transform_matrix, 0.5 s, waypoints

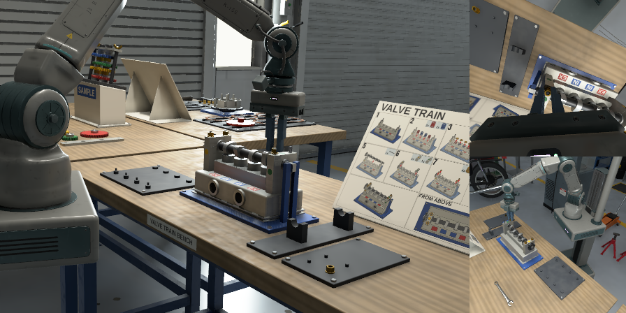R 570 33 1000, 0 1 -100, -71 71 0, 12. Base. Camera 50 -1123 1244, 34 92 -21, 94 -34 4
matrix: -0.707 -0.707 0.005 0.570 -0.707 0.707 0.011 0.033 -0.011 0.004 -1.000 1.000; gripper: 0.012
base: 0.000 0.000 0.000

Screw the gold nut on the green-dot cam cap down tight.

matrix: -0.790 -0.613 0.003 0.570 -0.613 0.790 0.014 0.035 -0.011 0.010 -1.000 0.999; gripper: 0.023
base: 0.000 0.000 0.001
